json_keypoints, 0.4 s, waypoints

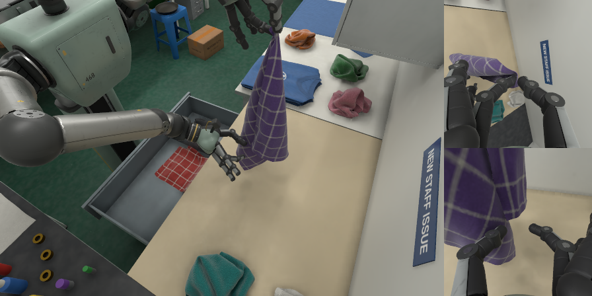R 642 26 965, 86 33 -39, 36 -93 1, 34, tips 0 -27 145, 23 102 129, 0 25 146, -23 99 132. L 674 81 1345, 63 22 -74, 77 -26 58, 0, tips 0 8 146, 23 -81 144, 0 -8 148, -23 -78 145. Base. Camera 835 -377 1592, -32 49 -81, 86 50 -4
{"right": {"points": [538.9, -13.8, 1012.5, 632.0, 51.2, 965.3, 651.7, 0.8, 965.7], "thumb": [0.0, -26.7, 145.1], "index": [23.0, 102.3, 129.0], "middle": [0.0, 25.1, 146.4], "ring": [-23.0, 99.5, 132.0]}, "left": {"points": [598.2, 54.1, 1434.6, 681.5, 78.1, 1351.0, 666.1, 83.4, 1339.5], "thumb": [0.0, 8.4, 145.7], "index": [23.0, -81.0, 144.3], "middle": [0.0, -7.5, 148.2], "ring": [-23.0, -77.8, 145.2]}, "base": [0.0, 0.0, 0.000]}

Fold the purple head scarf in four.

{"right": {"points": [554.5, 0.6, 1003.7, 647.5, 65.8, 956.3, 667.3, 15.3, 956.7], "thumb": [0.0, -26.3, 145.0], "index": [23.0, 102.4, 128.9], "middle": [0.0, 24.5, 146.3], "ring": [-23.0, 103.1, 128.4]}, "left": {"points": [598.2, 54.2, 1434.6, 681.5, 78.2, 1351.1, 666.0, 83.4, 1339.6], "thumb": [0.0, -18.5, 129.7], "middle": [0.0, 32.3, 120.7], "ring": [-23.0, -77.7, 145.2]}, "base": [0.1, 0.0, 0.000]}
